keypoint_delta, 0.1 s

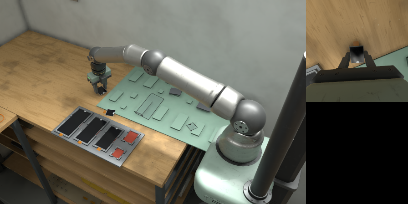R -284 968 1134, -9 99 11, 76 0 65, 43. Base. Camera 990, -1 69 73, 100 1 0

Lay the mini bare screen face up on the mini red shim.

R515476476505501496490501498 B500500500
